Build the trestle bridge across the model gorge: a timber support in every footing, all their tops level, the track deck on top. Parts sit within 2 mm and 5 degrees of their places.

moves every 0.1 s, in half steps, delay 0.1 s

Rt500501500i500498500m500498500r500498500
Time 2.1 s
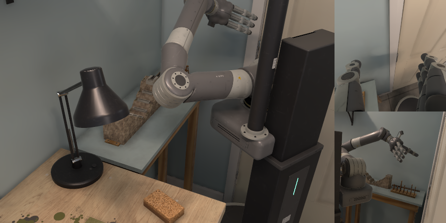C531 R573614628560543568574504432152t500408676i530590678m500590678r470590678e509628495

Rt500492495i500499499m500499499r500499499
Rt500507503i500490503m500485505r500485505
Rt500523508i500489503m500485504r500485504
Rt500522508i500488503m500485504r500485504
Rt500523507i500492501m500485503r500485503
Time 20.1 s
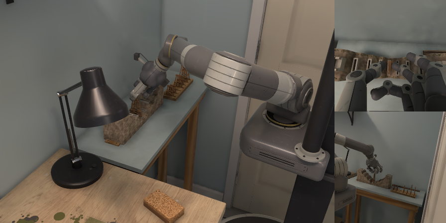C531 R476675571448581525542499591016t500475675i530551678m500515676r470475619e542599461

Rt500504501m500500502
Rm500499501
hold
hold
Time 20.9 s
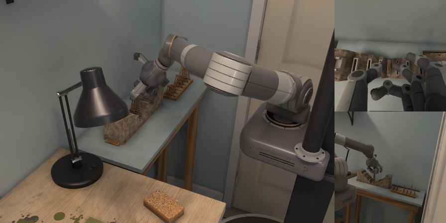C531 R476674571448581525542499591012t500479676i530551678m500515678r470475619e543598461

R507458510
R513456521
R526468545
R542482568
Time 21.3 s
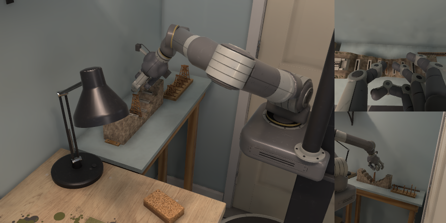C531 R479665576448581525542499591012t500479676i530551678m500515678r470475619e544592465

R550492584
R553498587
R555502589502502498500e474472579
R555502589e474478581
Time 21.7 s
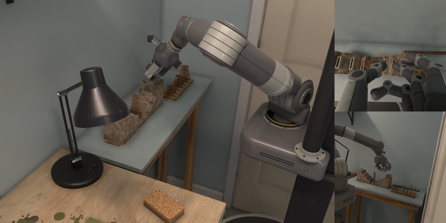C531 R491664595448581526542498591012t500479676i530551678m500515678r470475619e539584482

R555502589e478476587
R555502589e485478591
R555504589502500500500e489482593
R555502589e493484592
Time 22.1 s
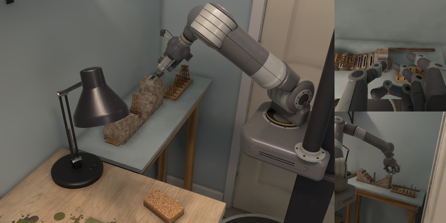C531 R503665615448582526542498591012t500479676i530551678m500515678r470475619e535579503

R555500589e497488592
R555502589e499492592
R555502589502502500500e501496594
R555502589e505502592
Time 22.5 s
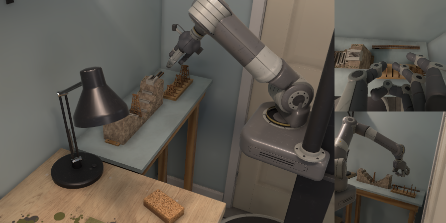C531 R515666635448581527543497590012t500479676i530551678m500515678r470475619e535577524

R552508585e507508592
R550516582e507514588
R539530564e502522574
R528542545e497526556
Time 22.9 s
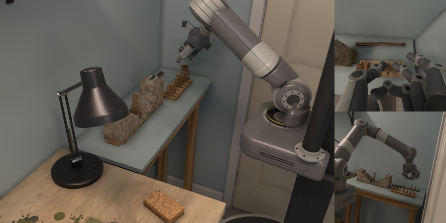C531 R526670652449581527543497590012t500479676i530551678m500515678r470475619e537580544

R513544521
R504538508
R502528500
R500520500
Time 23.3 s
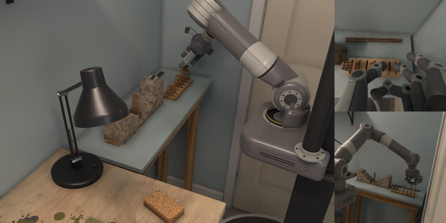C531 R528678655449581527543497590012t500479676i530551678m500515678r470475619e535584549

R500512500
R500506500
hold
hold
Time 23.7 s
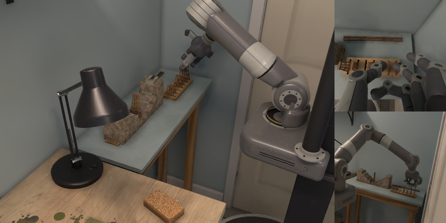C531 R528680655449581528543497590012t500479676i530551678m500515678r470475619e535585550

Rt500506500m500491498
hold
Rm500493498
Rt500504500m500496498
Rt500506499m500493497
Rt500508499m500491496
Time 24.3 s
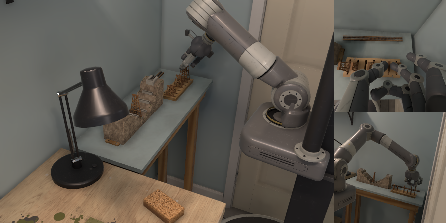C531 R528680655449581528543497590001t500484677i530551678m500509677r470475619e535585550

Rt500510498m500490495
Rt500510496m500488494
Rt500510495m500487494
hold
hold
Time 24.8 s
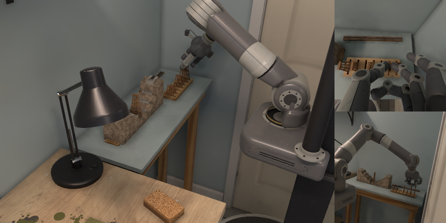C531 R528680655449581528543497590001t500486676i530551678m500510677r470475619e535585550

hold
R500488500
R502474500
R502456498
R498438498e511476481
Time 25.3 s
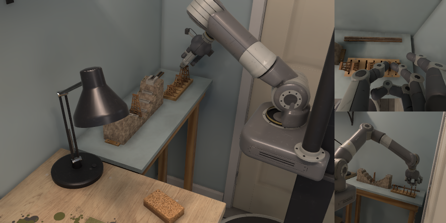C531 R528676655449581528543497590001t500486676i530551678m500510677r470475619e537582548

R498418500e515470477
R498408498e523464475
R496408492e525466471
R489416483e520470465
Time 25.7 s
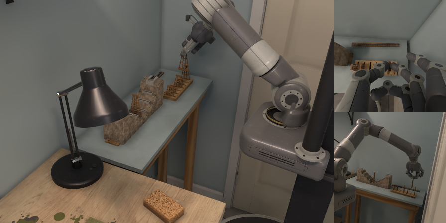C531 R528657655449581528543496590001t500486676i530551678m500510677r470475619e541574542

R478436465e512474451
R465458446e503482436
R454480428500500502500e496490422
R448494417e493498412
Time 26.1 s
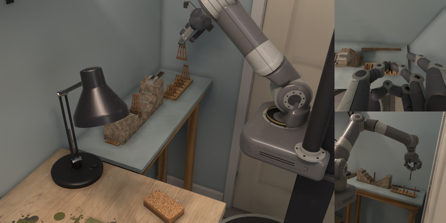C531 R522645645449581528543496590001t500486676i530551678m500510677r470475619e542570528

R447500413500498502500e493504410
R447502413500498504500e495508410
R447502413e497512410
R447502413500498502500e499518410
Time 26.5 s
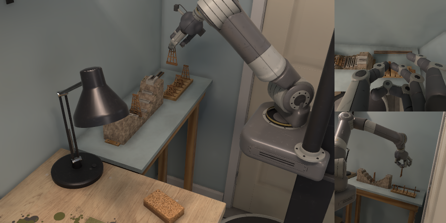C531 R510645626447580528543497590001t500486676i530551678m500510677r470475619e540572507

R447500413500498504500e499524412
R447500413
R445502413498500502500
R445502413
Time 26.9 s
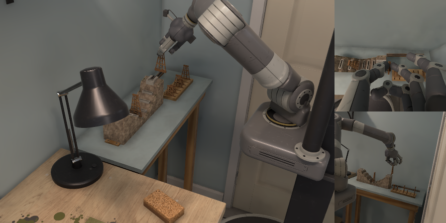C531 R498645606445578528543497590001t500486676i530551678m500510677r470475619e541579487

R448500415500498502500
R448500417
R452508422
R459518434
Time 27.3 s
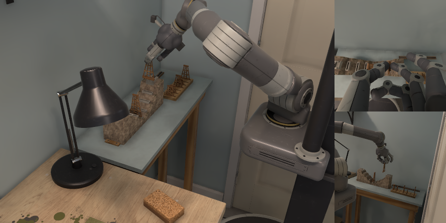C531 R486645588444578528542497591001t500486676i530551678m500510677r470475619e544588469

R474536455e500542462
R485554475
R491570488
R498578498
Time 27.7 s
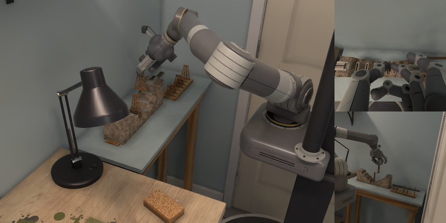C531 R480654579444578528542498591001t500486676i530551678m500510677r470475619e542596463

R502572502
R502558500
R502538500
R500522500
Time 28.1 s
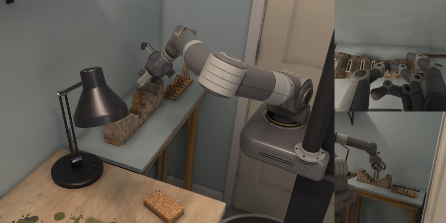C531 R480669578444578528542498591001t500486676i530551678m500510677r470475619e539602463

R500512500
R502506500
hold
R500502500
